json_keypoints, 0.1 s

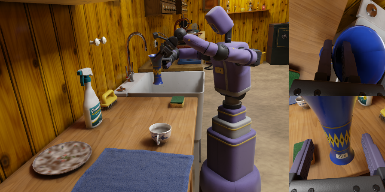R 484 -118 492, 85 51 -14, 51 -86 0, 68. L 546 -67 549, 54 -53 -66, -47 -84 28, 13. Camera 1198 953 761, -46 -83 -33, -86 51 -9
{"right": {"points": [381.9, -178.2, 508.9, 461.5, -79.8, 491.5, 506.5, -155.5, 491.6]}, "left": {"points": [481.5, -4.4, 628.1, 538.7, -81.4, 554.1, 554.3, -53.5, 544.7]}}

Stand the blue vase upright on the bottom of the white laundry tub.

{"right": {"points": [408.5, -162.3, 504.0, 488.3, -64.0, 486.6, 533.1, -139.7, 486.7]}, "left": {"points": [481.4, -3.9, 628.8, 541.5, -75.7, 553.0, 551.0, -58.9, 547.3]}}
